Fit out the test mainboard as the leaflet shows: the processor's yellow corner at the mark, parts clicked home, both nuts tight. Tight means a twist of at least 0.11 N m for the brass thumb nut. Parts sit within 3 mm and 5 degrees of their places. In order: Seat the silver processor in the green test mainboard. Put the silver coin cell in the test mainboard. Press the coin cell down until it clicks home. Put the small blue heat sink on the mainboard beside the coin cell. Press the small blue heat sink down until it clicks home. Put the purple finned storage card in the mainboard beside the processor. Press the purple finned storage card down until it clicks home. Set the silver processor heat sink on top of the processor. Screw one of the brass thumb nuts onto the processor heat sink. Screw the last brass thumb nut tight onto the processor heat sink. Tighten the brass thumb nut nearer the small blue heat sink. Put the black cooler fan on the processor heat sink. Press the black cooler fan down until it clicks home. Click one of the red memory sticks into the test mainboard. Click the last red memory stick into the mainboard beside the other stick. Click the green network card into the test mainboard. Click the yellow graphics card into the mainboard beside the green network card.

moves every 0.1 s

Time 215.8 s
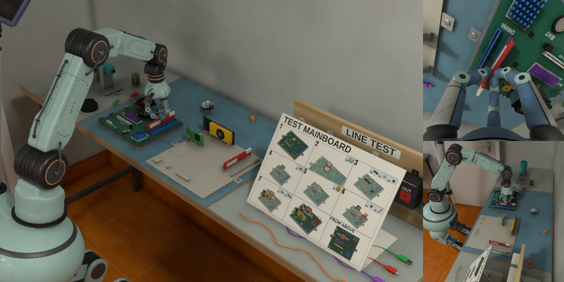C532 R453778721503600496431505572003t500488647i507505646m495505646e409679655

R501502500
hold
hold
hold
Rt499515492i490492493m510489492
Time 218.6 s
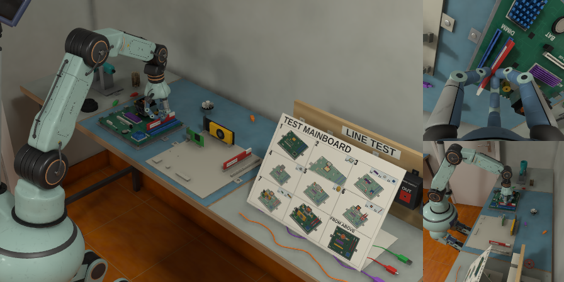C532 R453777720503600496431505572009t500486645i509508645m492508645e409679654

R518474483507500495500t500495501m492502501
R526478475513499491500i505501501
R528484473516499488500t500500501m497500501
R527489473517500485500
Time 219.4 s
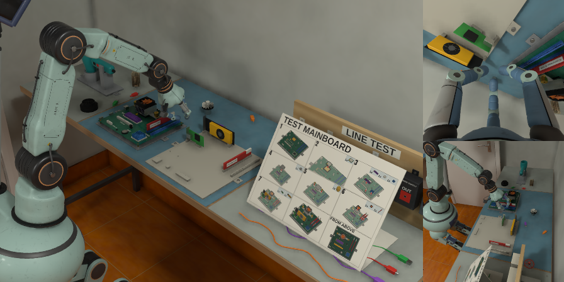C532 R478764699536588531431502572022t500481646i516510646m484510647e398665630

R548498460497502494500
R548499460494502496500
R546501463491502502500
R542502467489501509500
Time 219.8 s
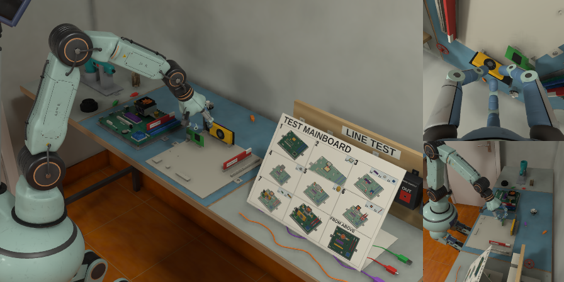C532 R498764682539589524433510573022t500481646i516510646m484510647e405667631

R539503472487501515500
R534504476487501519500
R531504477488501519500
R530506477490500518500
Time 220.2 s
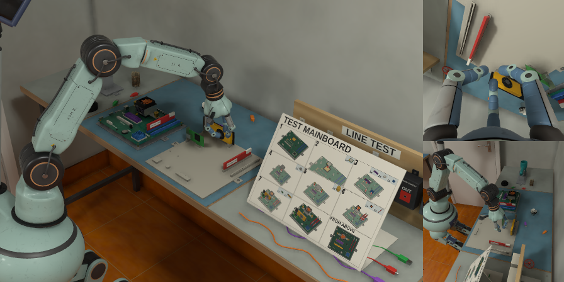C532 R513766670515599506431506572022t500481646i516510646m484510647e425679635

R526508480494500514500
R523510482496500509500
R515510488498500504500
R506510495
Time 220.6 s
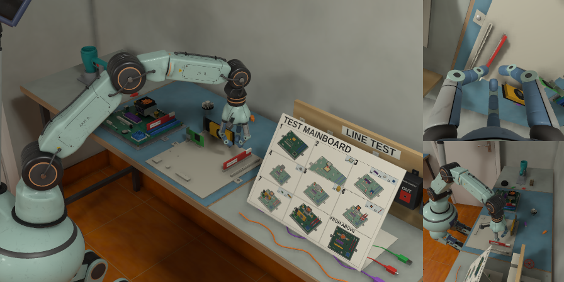C532 R522769662500600500431500572022t500481646i516510646m484510647e440692636

R502507499
hold
R500501500
hold
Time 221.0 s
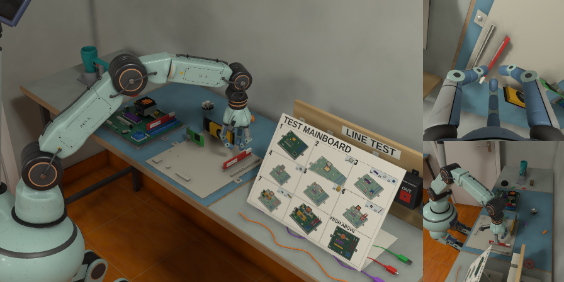C532 R523772662500600500431500572022t500481646i516510646m484510647e440692636

hold
R500508500
R500516500
R500519500
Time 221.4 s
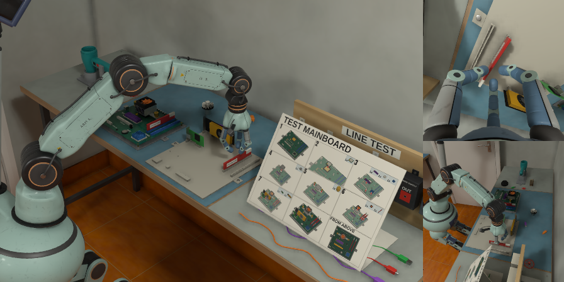C532 R523776662500600500431500572022t500481646i516510646m484510647e441693636

R500518500500501500500
R500514500
R500509500
hold
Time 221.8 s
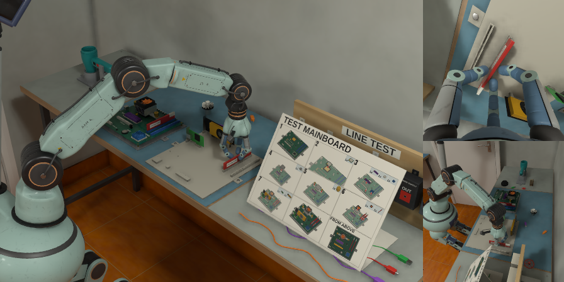C532 R523781662500600500431500573022t500481646i516510646m484510647e442694637

R500501500
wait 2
Rt500504500i497497500m505497499
Rm505497499
Rt500504500i496498500m505497500
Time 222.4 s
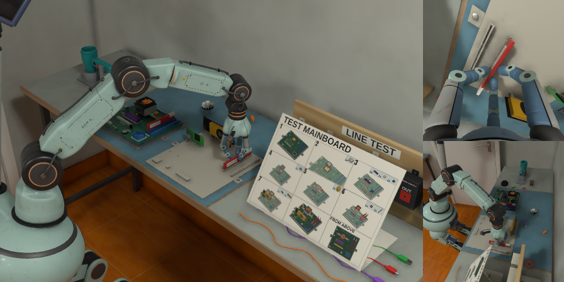C532 R523782662500600500431500573016t500484646i515508646m487508646e442694637

Rt500504500i496498500m504498500
Rt500504500i496498500m504498500
Rt500504500i496498500m504497500
Rt500499500i498499500m504497500
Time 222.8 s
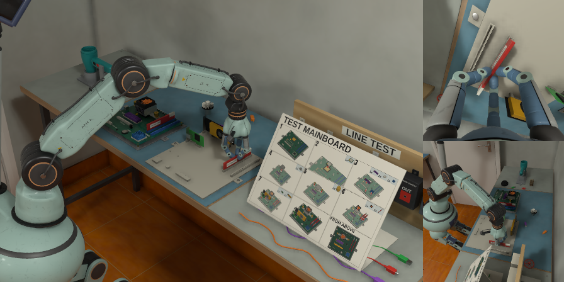C532 R523781662500600500431500573009t500487647i511507647m490507647e442694637

Ri501500500m505496500
Rm506496499
Rt500505498i496497498m504497497
Rt500509496i491495495m507495494
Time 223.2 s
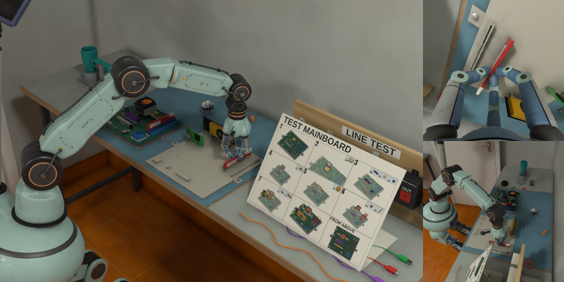C532 R523781662500600500431500573008t500485647i511506647m494505648e442694637

Rt500512495i488493493m509493492
Ri490494494
hold
Ri492494496m508493494
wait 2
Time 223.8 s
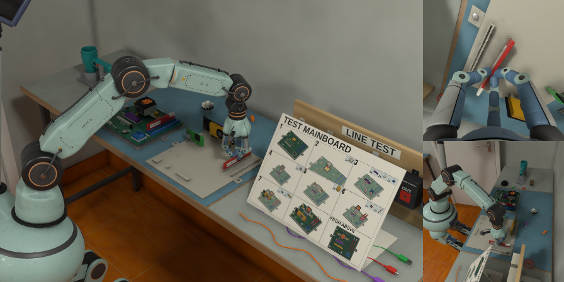C532 R523782662500600500431500573003t500488646i507505646m495505646e442694637

R499487501
R496474504500500499500
R485467512503500494500
R474468519505500488500
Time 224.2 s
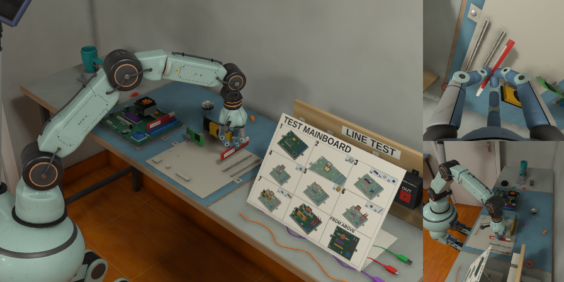C532 R520773664504600501431502573003t500488646i507505646m495505646e437689636

R469474522508500483500
R469483522510499480500
R469489522512499479500
R466490525513499481500
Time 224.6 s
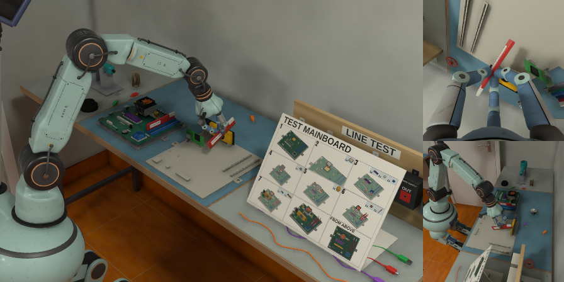C532 R506763676535592518433512573003t500488646i507505646m495505646e413671633

R460491530511499488500
R455492536509499496500
R453495540507499502500
R452498541504498505500i492494495m509493494
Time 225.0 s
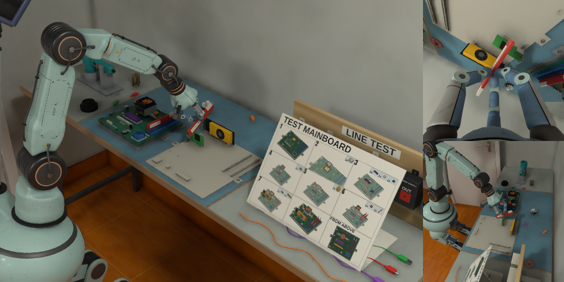C532 R487760692540587529433507574003t500488646i507505646m495505646e399665629

R456501538498498510500
R462504534493499516500
R469506531488500519500
R472508528484500519500
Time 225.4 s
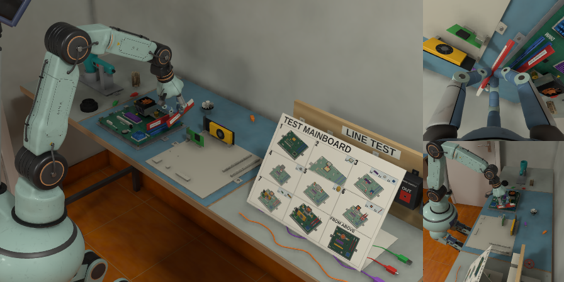C532 R470762706520596518431501573003t500488646i507505646m495505646e401667634

R473512526483500517500
R474516524485500514500
R478522521490500509500
R484525515495500504500
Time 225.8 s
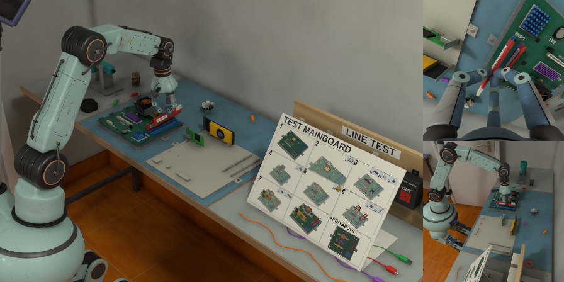C532 R460769714504600500431503572003t500488646i507505646m495505646e408675648

R491522507498500502500
R497516502
R500508500
R501503500
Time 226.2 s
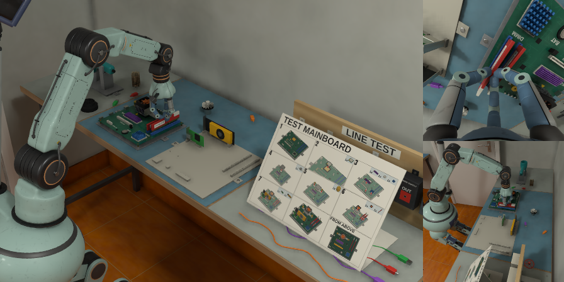C532 R458776716502600498431503572003t500488646i507505646m495505646e410678652

hold
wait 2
R500501500
R499502501498500501500
R499503501497500502500
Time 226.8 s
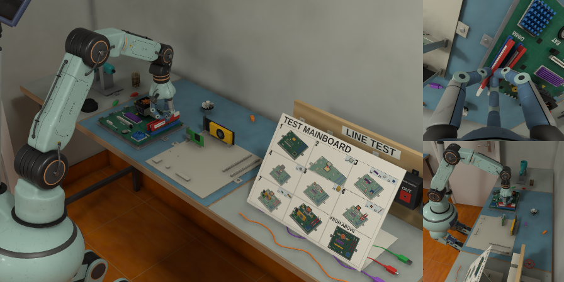C532 R458776716501600497431503572003t500488646i507505646m495505646e410678652

R500504501
R500504500
R500504500
R500504500
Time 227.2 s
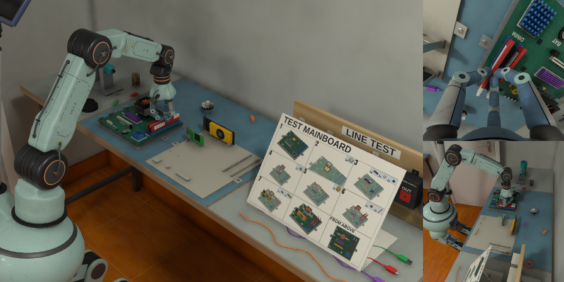C532 R458778716500600495431503572003t500488646i507505646m495505646e411680654

R500503500
R500502500
hold
hold
Rt500513494i487492492m513490491
